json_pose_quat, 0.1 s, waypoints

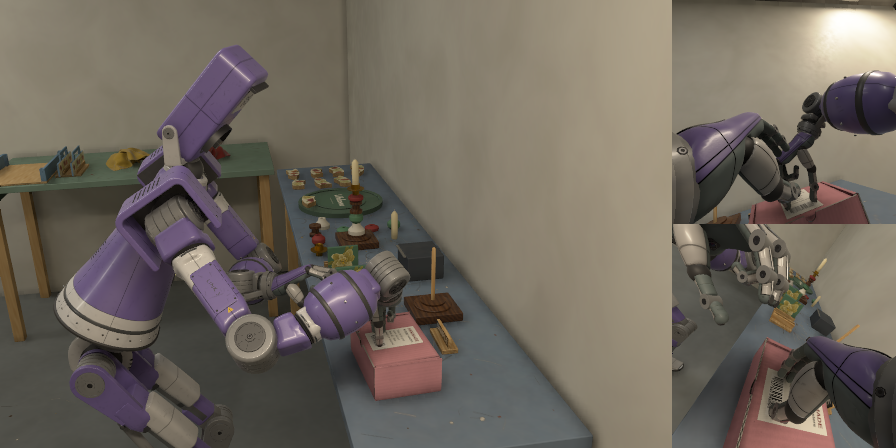R 486 -253 895, 1 2 -100, 19 98 3, 40, tips 15 19 125, 24 74 125, 6 75 126, -10 41 66. L 384 -222 971, 70 -52 -48, -57 -1 -82, 48, tips 15 -15 125, 24 -78 126, 7 -78 126, -10 -40 66. Base. Camera 205 -1533 1624, 14 93 -34, 99 -16 -3
{"right": {"position": [0.486, -0.253, 0.895], "rotation": [0.002, 0.097, 0.995, 0.012], "gripper": 0.040, "thumb": [0.015, 0.019, 0.125], "index": [0.024, 0.074, 0.125], "middle": [0.006, 0.075, 0.126], "ring": [-0.010, 0.041, 0.066]}, "left": {"position": [0.384, -0.222, 0.971], "rotation": [0.142, -0.518, 0.688, -0.488], "gripper": 0.048, "thumb": [0.015, -0.015, 0.125], "index": [0.024, -0.078, 0.126], "middle": [0.007, -0.078, 0.126], "ring": [-0.010, -0.040, 0.066]}, "base": [0.000, 0.000, 0.000]}

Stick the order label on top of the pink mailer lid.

{"right": {"position": [0.521, -0.251, 0.901], "rotation": [0.000, 0.099, 0.995, 0.017], "gripper": 0.041, "thumb": [0.015, 0.020, 0.124], "index": [0.023, 0.074, 0.126], "middle": [0.006, 0.075, 0.125]}, "left": {"position": [0.385, -0.222, 0.970], "rotation": [0.141, -0.515, 0.689, -0.490], "gripper": 0.049, "middle": [0.007, -0.078, 0.125], "ring": [-0.010, -0.040, 0.065]}}
